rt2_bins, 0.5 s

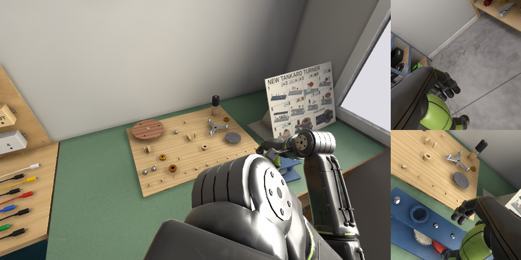R -37 -564 79, -1 0 -100, 61 -80 -1, 53, tips 15 13 125, 24 80 125, 6 81 125, -10 41 64, -22 39 57. L 221 533 284, 1 0 -100, -71 -71 -1, 41, tips 15 -19 124, 21 -75 125, 4 -75 125, -13 -75 121, -28 -76 109. Base. Head -70 40. Camera 46 -79 596, 26 -72 -64, -94 -34 0

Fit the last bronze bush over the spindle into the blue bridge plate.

0 193 144 143 129 128 180 116 128 128 128 128 128 128 128 128 128 128 128 130 129 128 130 128 128 128 128 128 128 148 128 128 128 128 128 128 128 128 128 128 128 128 128 128 128 128 128 128 128 128
